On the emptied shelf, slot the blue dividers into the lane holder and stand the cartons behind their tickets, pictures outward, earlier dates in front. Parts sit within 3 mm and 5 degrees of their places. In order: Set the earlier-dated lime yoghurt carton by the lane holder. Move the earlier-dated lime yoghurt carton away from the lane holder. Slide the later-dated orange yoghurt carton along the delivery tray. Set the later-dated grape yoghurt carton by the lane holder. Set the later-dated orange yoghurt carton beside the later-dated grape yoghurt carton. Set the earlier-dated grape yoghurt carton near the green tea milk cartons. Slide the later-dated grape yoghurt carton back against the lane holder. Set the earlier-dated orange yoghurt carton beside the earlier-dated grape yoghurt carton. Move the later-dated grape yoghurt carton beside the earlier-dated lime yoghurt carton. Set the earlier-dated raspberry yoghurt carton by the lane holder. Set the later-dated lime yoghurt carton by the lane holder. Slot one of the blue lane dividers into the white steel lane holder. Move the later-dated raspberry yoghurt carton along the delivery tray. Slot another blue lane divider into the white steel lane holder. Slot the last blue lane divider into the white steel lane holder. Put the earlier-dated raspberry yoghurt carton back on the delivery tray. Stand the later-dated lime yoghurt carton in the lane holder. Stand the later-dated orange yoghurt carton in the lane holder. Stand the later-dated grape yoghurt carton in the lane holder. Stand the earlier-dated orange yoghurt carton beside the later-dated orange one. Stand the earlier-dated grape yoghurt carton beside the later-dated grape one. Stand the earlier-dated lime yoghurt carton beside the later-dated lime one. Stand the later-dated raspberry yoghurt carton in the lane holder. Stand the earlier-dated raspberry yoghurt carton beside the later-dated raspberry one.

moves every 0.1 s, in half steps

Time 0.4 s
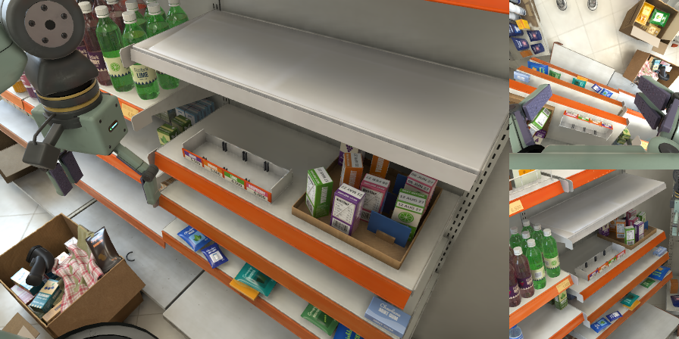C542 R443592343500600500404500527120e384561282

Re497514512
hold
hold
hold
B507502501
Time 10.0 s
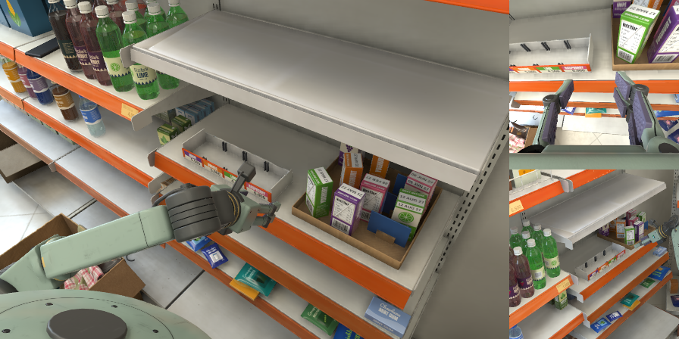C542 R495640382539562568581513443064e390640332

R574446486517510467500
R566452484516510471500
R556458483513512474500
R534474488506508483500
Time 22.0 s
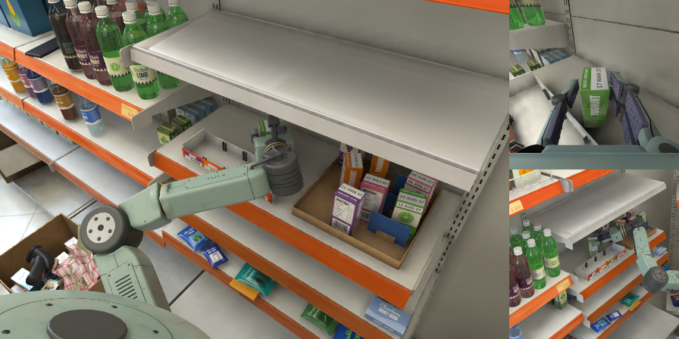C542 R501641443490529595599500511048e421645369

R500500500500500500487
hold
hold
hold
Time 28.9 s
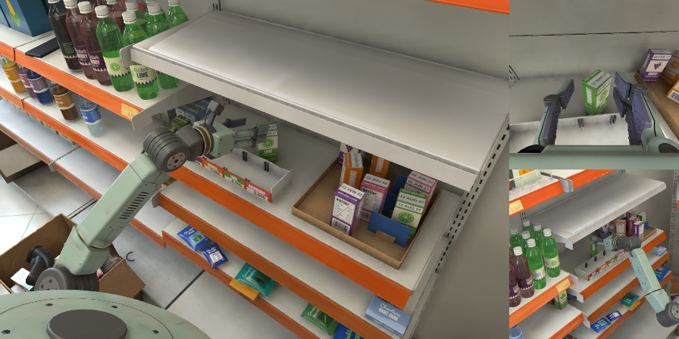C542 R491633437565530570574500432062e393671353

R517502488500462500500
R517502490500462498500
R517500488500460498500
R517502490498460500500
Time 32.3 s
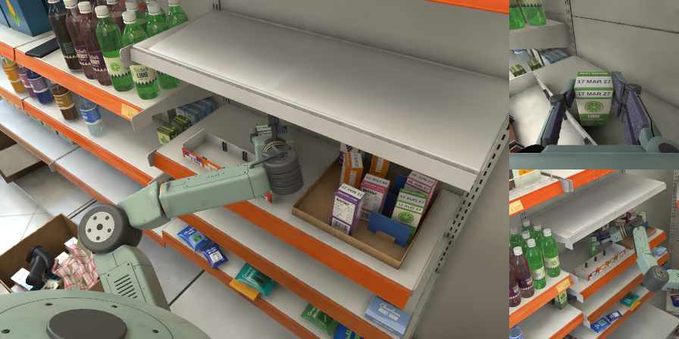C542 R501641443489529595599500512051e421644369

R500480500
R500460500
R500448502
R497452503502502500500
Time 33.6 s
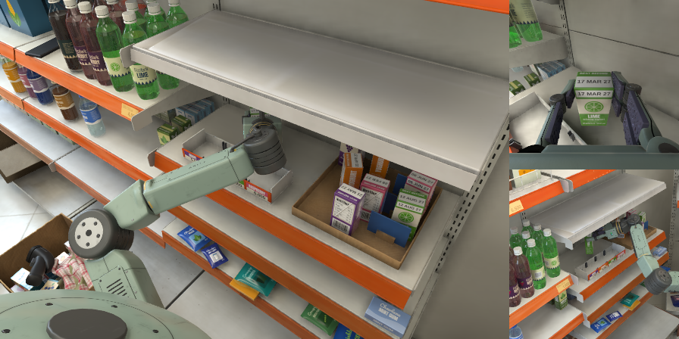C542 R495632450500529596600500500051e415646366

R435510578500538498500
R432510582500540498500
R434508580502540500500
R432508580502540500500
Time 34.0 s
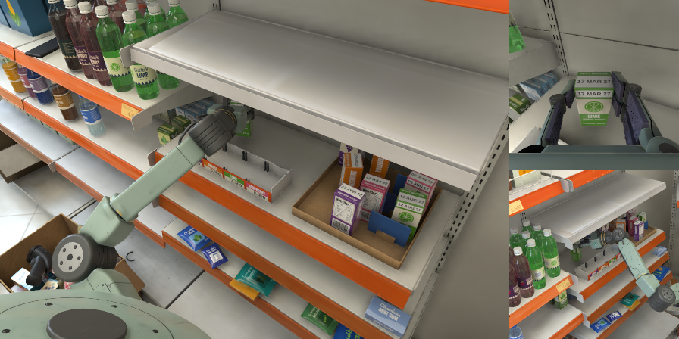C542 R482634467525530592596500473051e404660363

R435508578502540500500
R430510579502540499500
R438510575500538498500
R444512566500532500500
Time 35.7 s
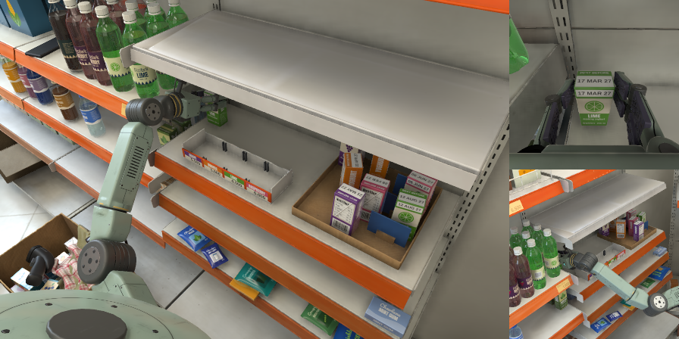C542 R463641490559529575579500438060e410673370

R494494490
R483484477
R475476467
R477476461
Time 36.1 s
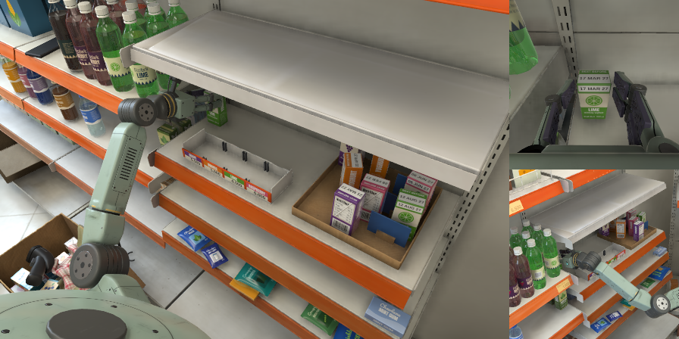C542 R459638485559529575579500438060e407672367

R491480452500504500503
R507480438500508500500
R529482425500516500500
R554484417500524500500
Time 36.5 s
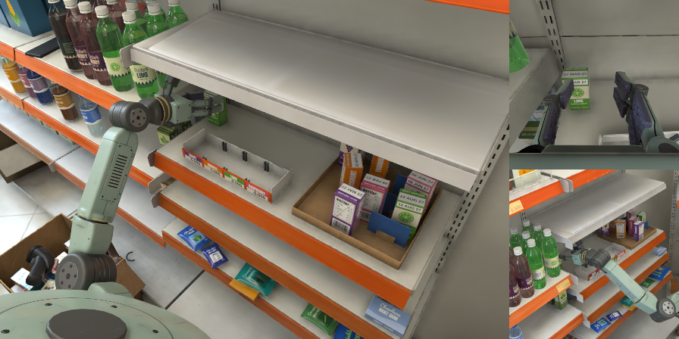C542 R462634472564529571574500433063e401673362

R572492417500530500500
R583496418500536500500
R584498422500536500500
R589500424498538500500
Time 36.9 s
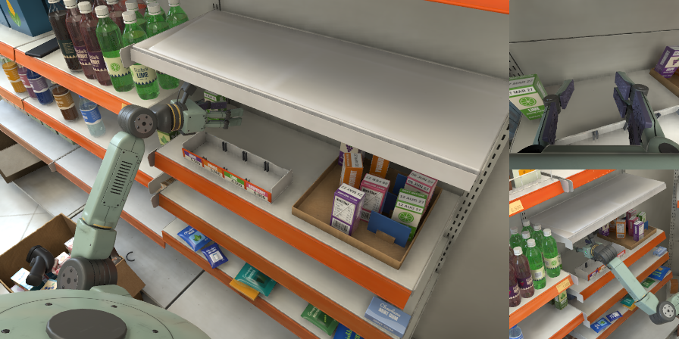C542 R478633455579529555557500418063e400676362

R589500424498538500500
R589500424500538500500
R587498425500536500500
R589498424500538500500
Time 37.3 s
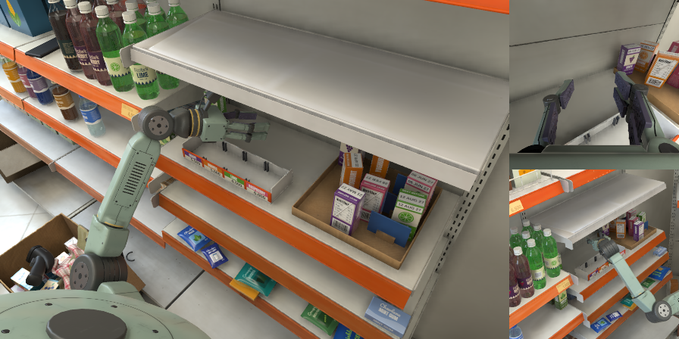C542 R496633440590529533534500406063e404679366

R589498426500536500500
R589500426500536500500
R589500424500536500500
R586500429500534500500
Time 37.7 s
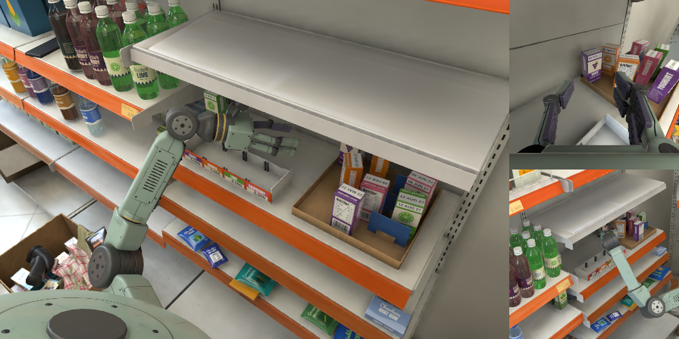C542 R514633425595529510510500400063e412680372

R587502431500534500500
R589504434500532500500
R580508444498526500500
R564510460498516500500
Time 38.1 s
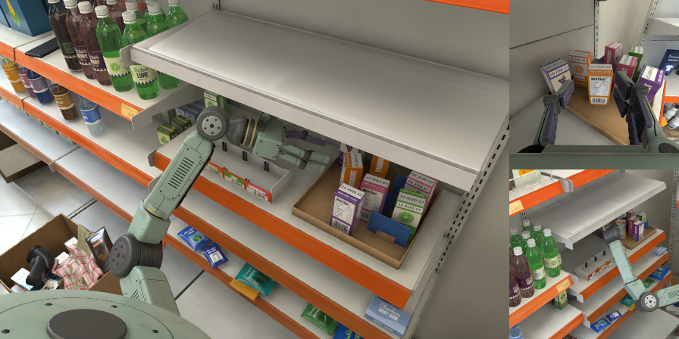C542 R531634412595529490490500401063e422680378

R540510479500508500500
R518504492
hold
hold
hold
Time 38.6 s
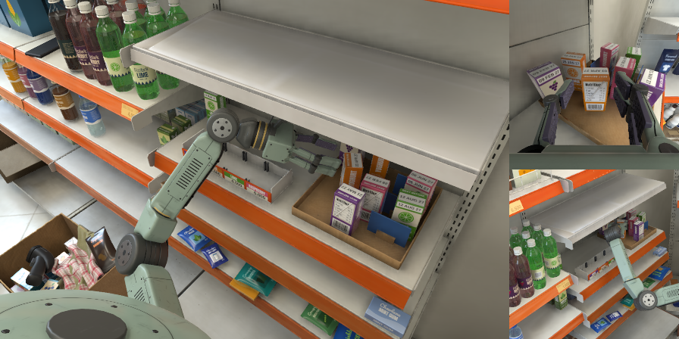C542 R535635410595529488488500401063e425680379

R517508496500502500500
R535516492
R548524491
R545524493
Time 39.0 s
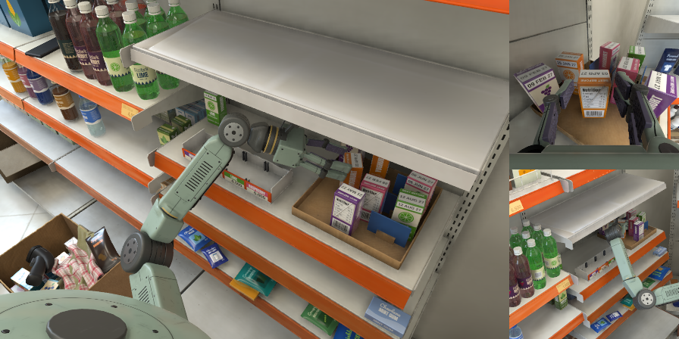C542 R542638409595529487487500401063e428681381

R534518496e517516506
R521510497
R509506498
hold
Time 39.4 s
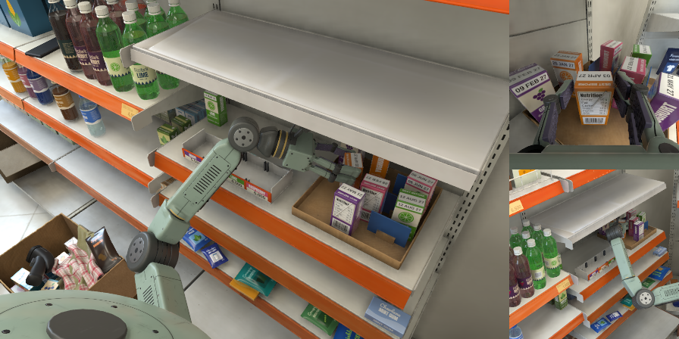C542 R546640408595529487487500401063e430683382

R500500500
R500500500500500500486
R500500500
hold
hold
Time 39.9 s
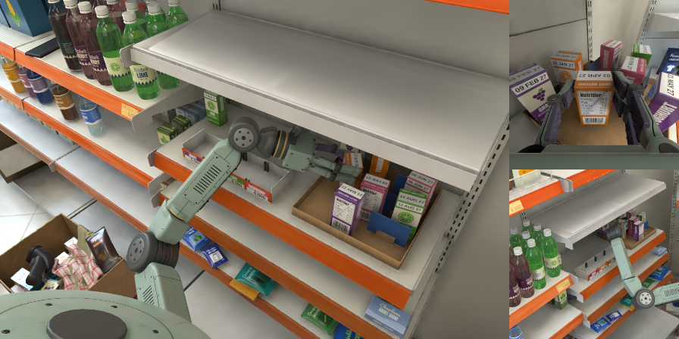C542 R546640408595529487487500401052e430683382

hold
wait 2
R500494500
R500490502
R498486501500502500500
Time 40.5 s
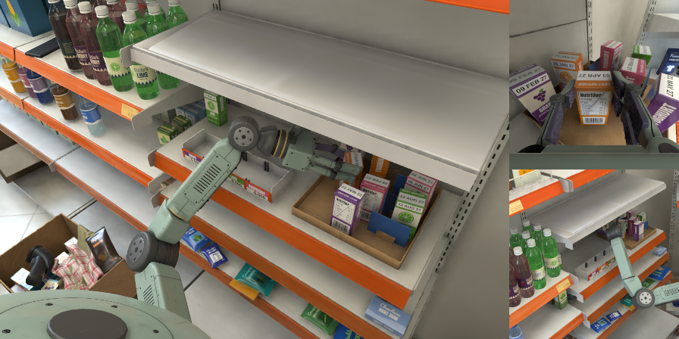C542 R546639409595529487487500401051e431682382

R495488503
R498492501500502498500
hold
R500498500
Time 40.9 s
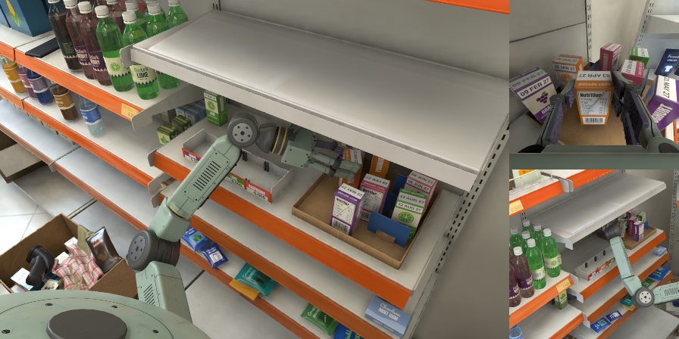C542 R545638409595529486485500401051e431682382

hold
hold
hold
R492498506500506500500
R483496512500514500500
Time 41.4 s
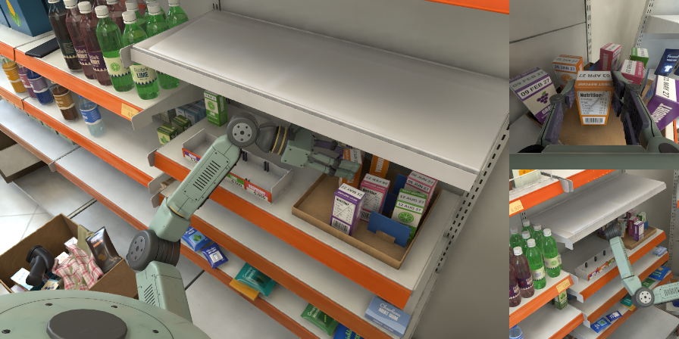C542 R545638409594529485484500401051e432682382

R474496520500520500500
R472500522500520500500
R477504517500518500500
R485510511500512500500
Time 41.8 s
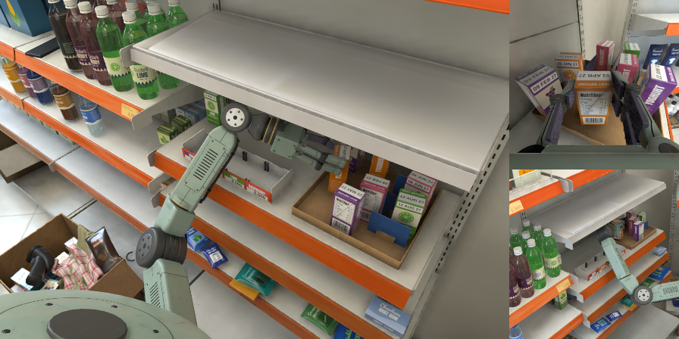C542 R539638413592529472471500404051e436681384

R494512507
R499512504
hold
hold
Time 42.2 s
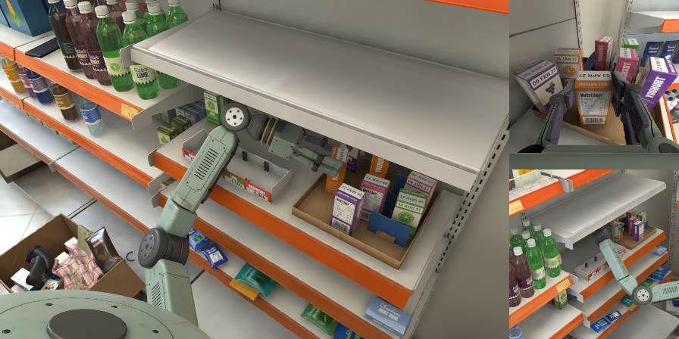C542 R539640414591529470469500405051e437683384

hold
R500500500500500500509
hold
hold
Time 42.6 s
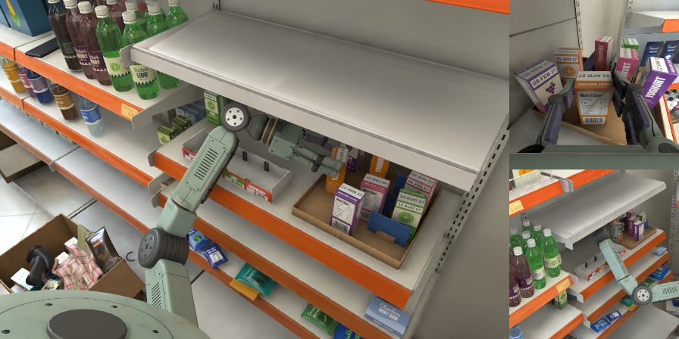C542 R539640414591529470469500405058e436683384

hold
R496500501
R482492506
R464480512
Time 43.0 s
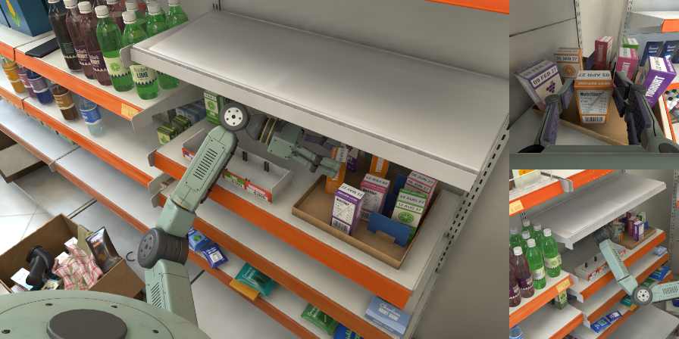C542 R537640415591529470469500405060e436682384

R451472514500502500500
R445470513500504500482
R448474493500512500500
R456482468500520500500
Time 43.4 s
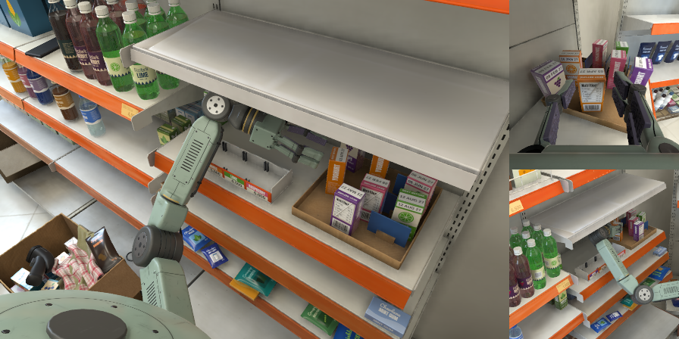C542 R527634416590529467465500406057e434678383

R472490439500528500500
R487496420500534500500
R509502414500536500500
R526504422500532500500
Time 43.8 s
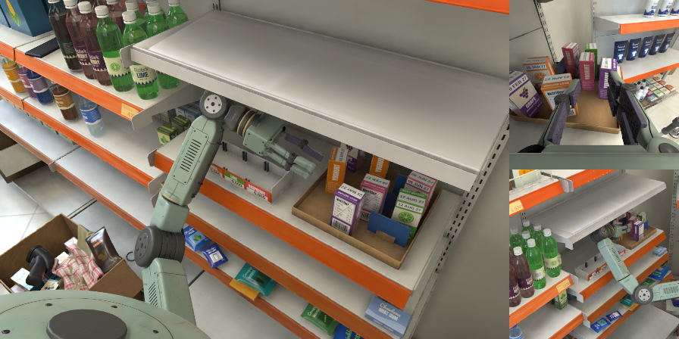C542 R524633402581529448446500416042e436680384

R536508439500522500500
R534512457500512500500
R522510479
R508504492500502500500
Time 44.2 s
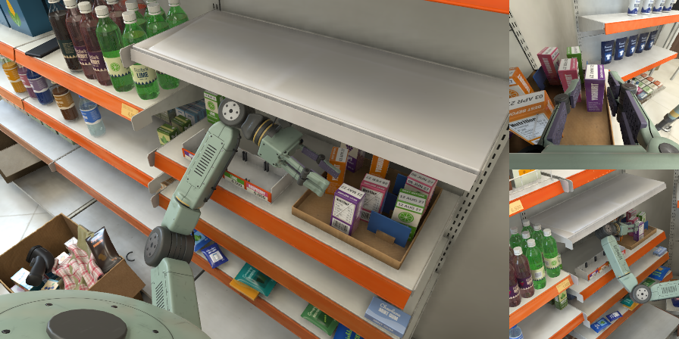C542 R530635392575529440437500422042e440682385

hold
hold
R503500497
R508504492500502500500
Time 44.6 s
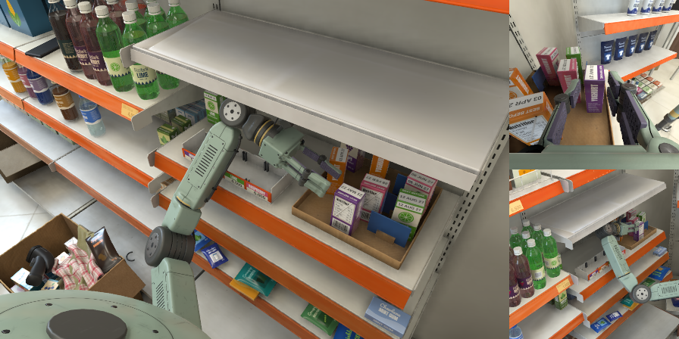C542 R530635392574529440437501422042e440682385

R521512483
R531520477
R534522473
R531520475
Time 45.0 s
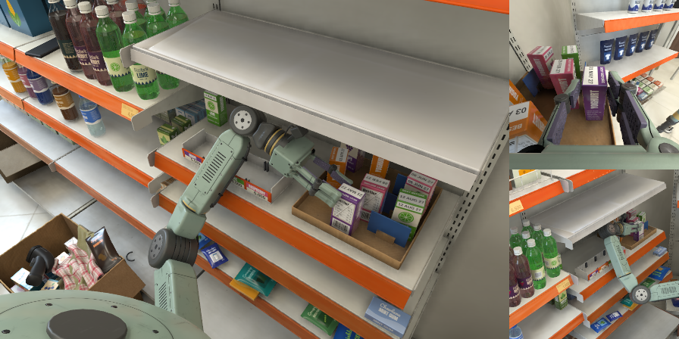C542 R536638387574529439436500423042e441685385

R521514481
R513508489
R505504495
hold
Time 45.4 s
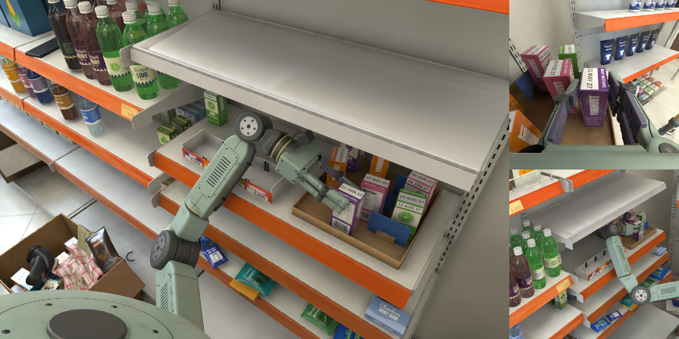C542 R539640385574529439436500423042e442687385

hold
R500500500500500500493
hold
hold
hold
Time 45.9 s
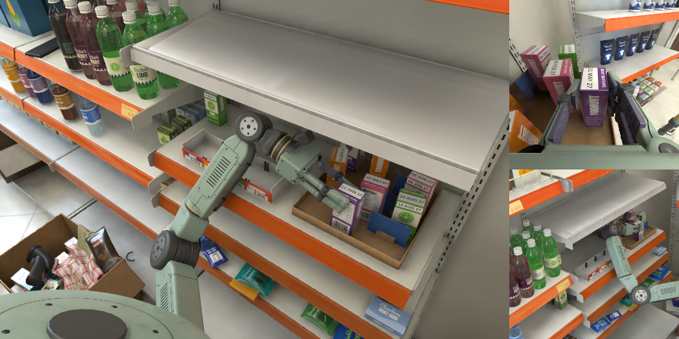C542 R539640385574529439436500423037e442687385

hold
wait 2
R500492502
R495484503500498500500
R488478505500492500500
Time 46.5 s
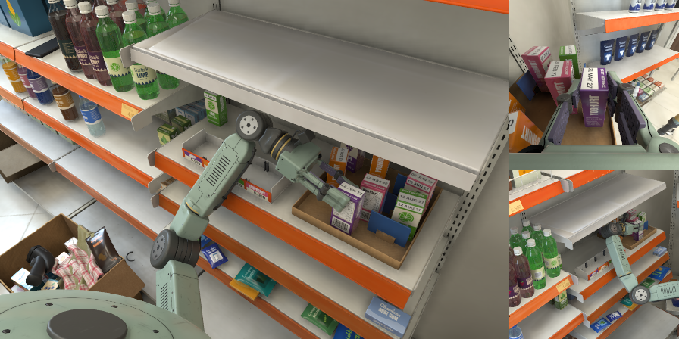C542 R539639385574529439437500423037e442686385

R481478510500484500500
R479480517498478500500
R480484524499472498500
R482488522499474498500
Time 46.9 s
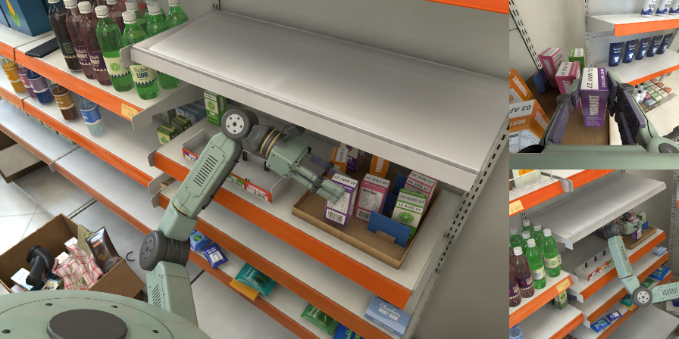C542 R535635388582529451449500414037e435685383

R485492517500480498500
R494496509500490500500
hold
hold
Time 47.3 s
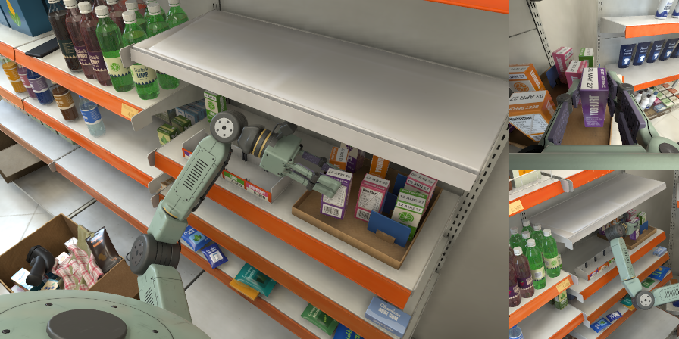C542 R533634390586529459457500410037e431685382

hold
R502506500501500502500
R502514499502500507500
R504518499
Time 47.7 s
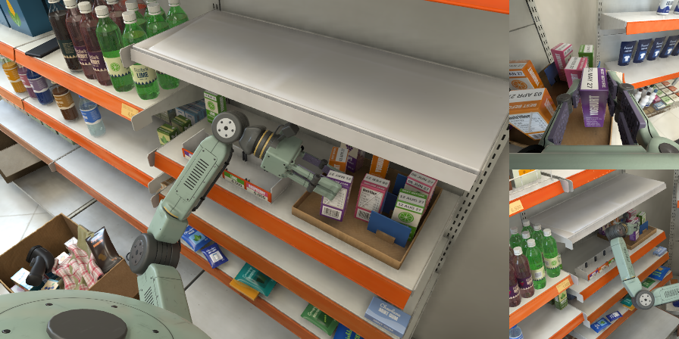C542 R533636390585532459457500410037e431684382

R504518499501500502500
R502516499
R500512498
hold
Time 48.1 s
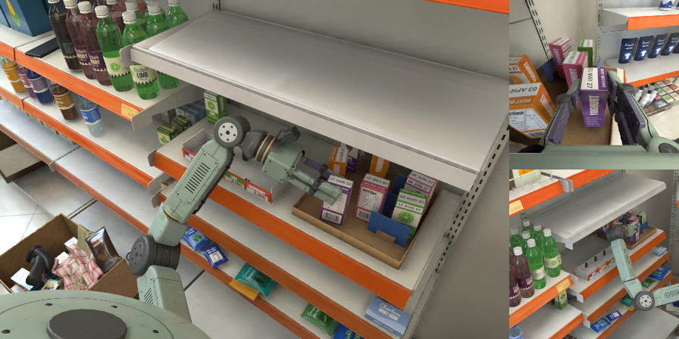C542 R534639390585532459457500410037e431686382

hold
hold
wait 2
R500500500500500502509
hold
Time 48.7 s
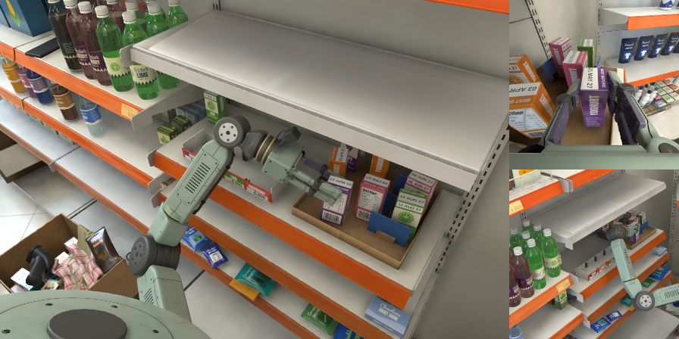C542 R534639390585532459457500410038e431686382

R500500500500500500500
hold
R491496504
R474486512
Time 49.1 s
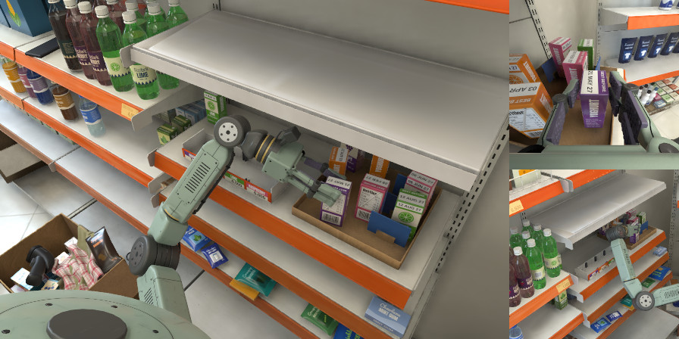C542 R533639390585532459457500410046e430686382

R462478519
R458476520
R467482514500500498503
R483490508
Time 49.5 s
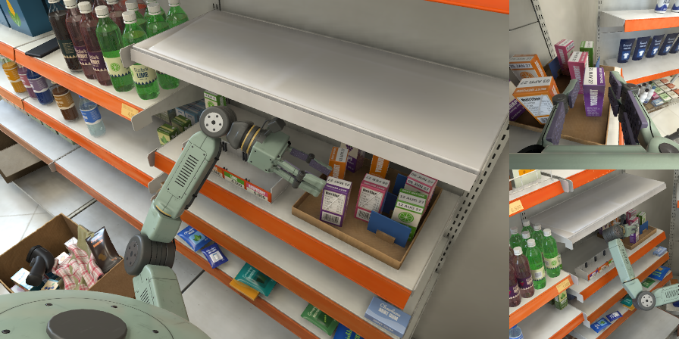C542 R526634394585532459457500410047e428683381

R497498503
hold
hold
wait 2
R510510494499500498500
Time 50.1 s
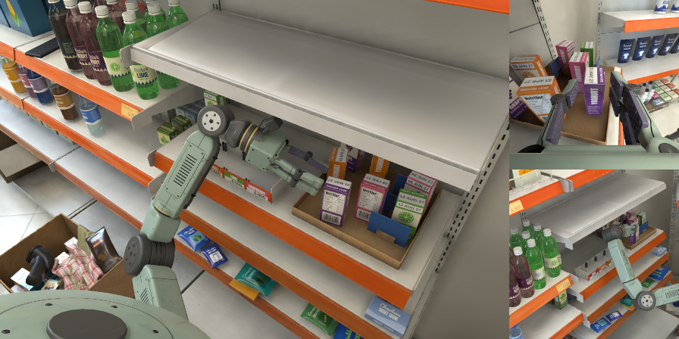C542 R525634394585532459457500410049e428683381

R521520489497500495500
R533526486
R535524484
R528518486
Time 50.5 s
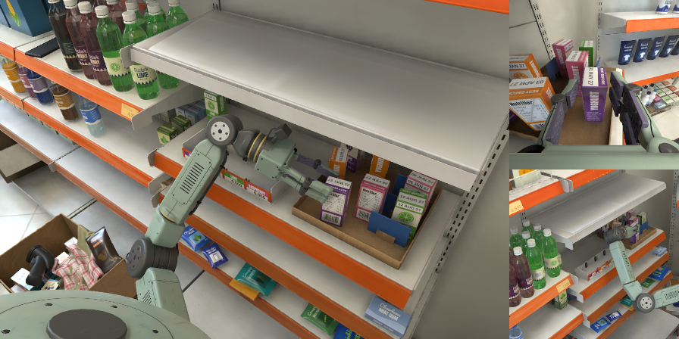C542 R531639391586530459457500410049e430688381

R517510492
R507504496
hold
hold
R500500500500500500486
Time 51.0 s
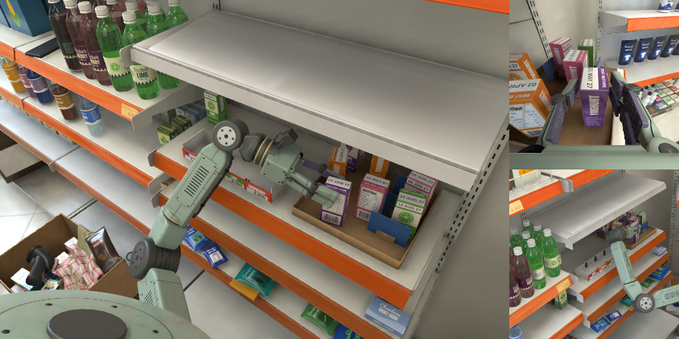C542 R533640390586529459457500410049e430689381

hold
hold
hold
hold
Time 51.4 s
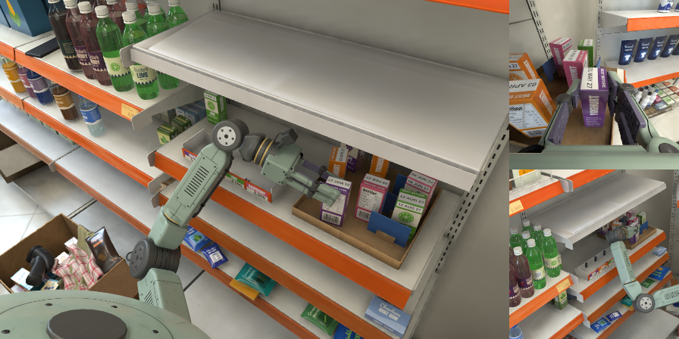C542 R533640390586529459457500410037e430689381

hold
R500496500
R500486502
R497480503498494500500
R492478506499488498500
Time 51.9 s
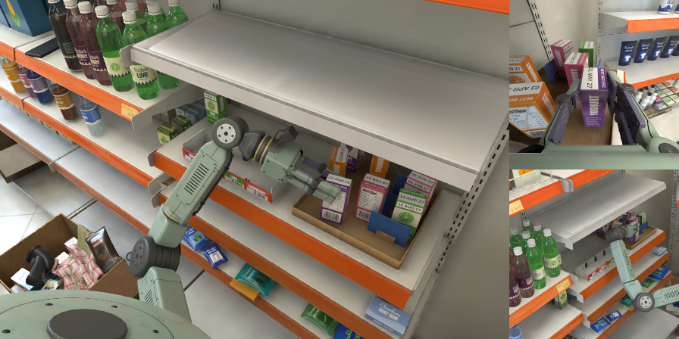C542 R533638391587529460458500409037e430687381

R489480512500480498500
R484480515500476498500
R485486511500476500500
R487490509498480500500
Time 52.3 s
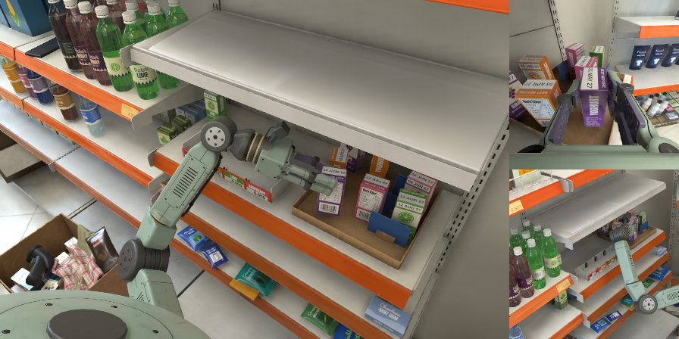C542 R530635393592529473472500404037e424685379

R492494506500488500500
hold
R500498502500498498500
hold
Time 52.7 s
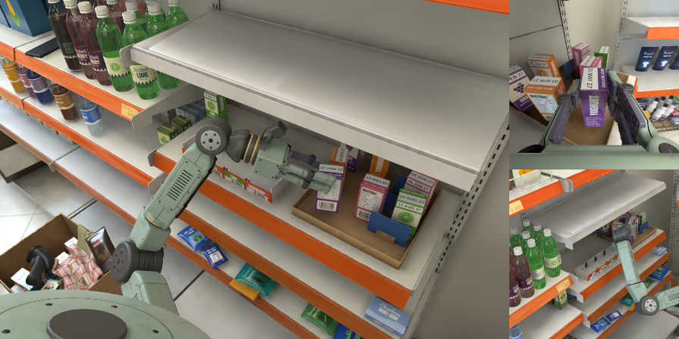C542 R530634394593529478477500403037e421685377

hold
hold
R495498503500494500500
R490496508500484500500
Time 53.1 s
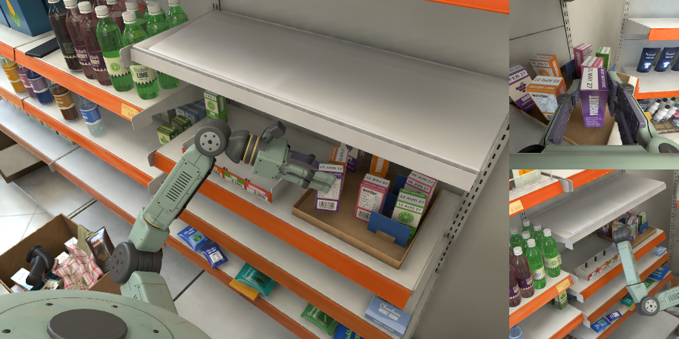C542 R529634394594528481481500402037e421685377

R484492515500474500500
R481490518500466498500
R479490519500464498500
R478492521499462498500
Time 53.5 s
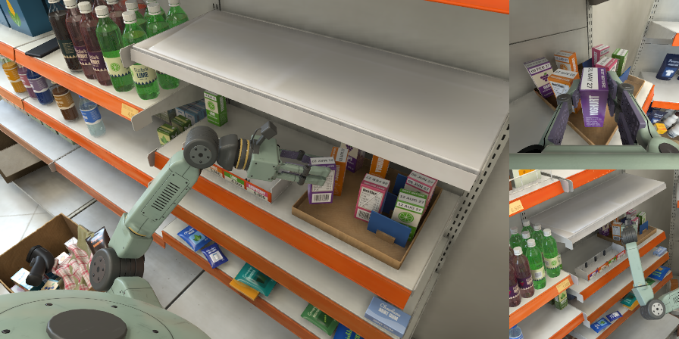C542 R525632398596528504504500400037e412682372

R479494526498462500500
R481496526500462500500e451460459
R484496529500462500500
R488498532500462500500
